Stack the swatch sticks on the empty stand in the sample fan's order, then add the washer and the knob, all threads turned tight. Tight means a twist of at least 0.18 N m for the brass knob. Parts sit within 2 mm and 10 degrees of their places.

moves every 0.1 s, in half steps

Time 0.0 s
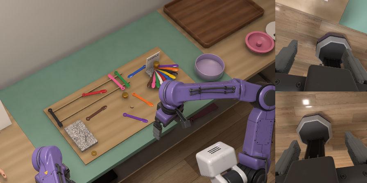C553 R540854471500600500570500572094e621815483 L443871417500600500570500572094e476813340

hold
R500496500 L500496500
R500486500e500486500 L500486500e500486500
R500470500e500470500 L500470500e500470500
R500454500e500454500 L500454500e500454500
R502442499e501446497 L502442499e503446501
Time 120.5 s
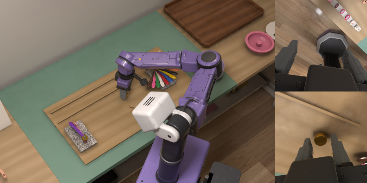C553 R502907549500600500532500595040e580830528 L401836383500600500536500593094e461778325

R499528496500478500500
R499526498500488500500
R499518498500494500500
hold
R500502500500500500460
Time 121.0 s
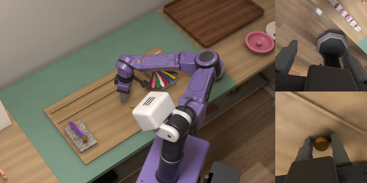C553 R502911548500600500525500597039e579830529 L401836383500600500536500593094e461778325

hold
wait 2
R500498500500498500500
R499488496500490500500
R496478491500476500500
R489474481500446500500
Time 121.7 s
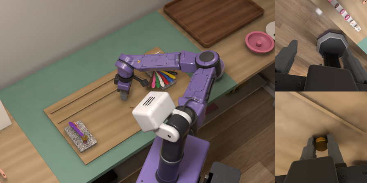C553 R502910548500600500520500598026e580830529 L401836383500600500536500593094e461778325

R481478472500416500500
R474482462500388500500
R470486457500374500500
R471488454500366500500
R471488454500362500500
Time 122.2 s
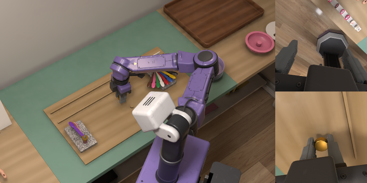C553 R496906540500600500443500582026e577831529 L401836383500600500536500593094e461778325

R471488454500362500500
R470488453500362500500
R470490453500362500500
R470490453500360500500
R471490454500360500500
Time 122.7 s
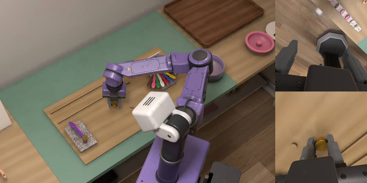C553 R490904530501600500400501492026e572831531 L401836383500600500536500593094e461778325

R471488454498360501500e473508507
R471488454498362501500e472510505
R471488454500362500500e470512506 Le501504502
R470488453500362500500
R471490452500360500500
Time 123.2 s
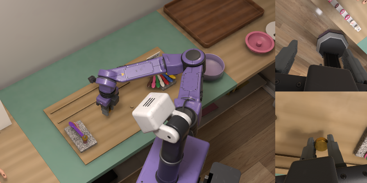C553 R484901521500600500449500414026e565833533 L401836383500600500536500593094e461778325

R470488453498362501500
R471488454498362501500
R471488454500362500500
R471490454500360500500e460508501
R470490453500360500500
